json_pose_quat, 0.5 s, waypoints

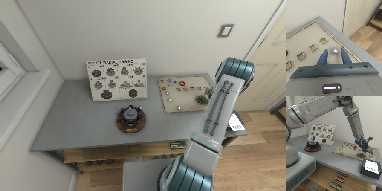R 622 -440 57, 61 -47 -64, -62 -79 0, 42. Base. Head -5 48. Camera 2 143 768, 67 -6 -74, -9 -100 0
{"arm": {"position": [0.622, -0.440, 0.057], "rotation": [0.137, 0.856, -0.296, 0.401], "gripper": 0.042}, "base": [0.000, 0.000, 0.000], "head": [-0.086, 0.837]}

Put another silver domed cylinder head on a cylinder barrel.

{"arm": {"position": [0.642, -0.456, 0.025]}}
